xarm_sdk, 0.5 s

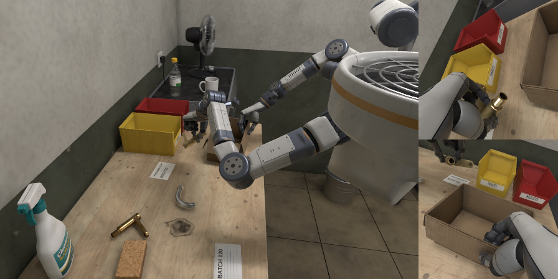R 499 36 996, -23 31 -92, 76 65 2, 7, tips 16 37 123, 21 59 125, 4 59 125, -13 58 122, -27 57 109. L 513 293 1050, 2 11 -99, -99 11 -1, 7, tips 15 -32 123, 16 -63 124, 6 -45 63, -10 -42 56, -22 -42 51. Camera -211 789 1587, 67 -52 -53, -60 -80 2
right.set_servo_cartesian([499.4, 36.3, 996.3, 178.6, -22.6, 131.2])
right.set_gripper_position(62)
right.move_thumb(15.8, 36.9, 123.4)
right.move_index(21.0, 59.0, 124.9)
right.move_middle(3.7, 58.9, 125.1)
right.move_ring(-12.8, 58.1, 122.0)
right.move_little(-27.0, 57.3, 109.3)
left.set_servo_cartesian([513.5, 293.0, 1050.0, -179.6, 6.7, -96.3])
left.set_gripper_position(65)
left.move_thumb(14.7, -31.6, 123.0)
left.move_index(15.7, -63.3, 124.2)
left.move_middle(6.5, -44.6, 62.8)
left.move_ring(-10.5, -42.2, 56.1)
left.move_little(-22.0, -41.7, 51.2)

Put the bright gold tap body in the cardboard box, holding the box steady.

right.set_servo_cartesian([511.3, 81.4, 995.8, 178.2, -22.5, 134.3])
right.set_gripper_position(0)
right.move_thumb(15.1, 50.8, 118.4)
right.move_index(20.6, 50.3, 121.8)
right.move_middle(3.9, 55.7, 123.8)
right.move_ring(-12.6, 56.3, 121.3)
right.move_little(-26.7, 57.0, 109.2)
left.set_servo_cartesian([516.3, 193.1, 1064.7, -179.3, 3.6, -104.5])
left.set_gripper_position(0)
left.move_thumb(20.8, -68.7, 104.0)
left.move_index(22.4, -26.0, 104.1)
left.move_middle(6.5, -44.7, 62.9)
left.move_ring(-10.7, -42.5, 55.7)
left.move_little(-21.4, -41.0, 51.2)
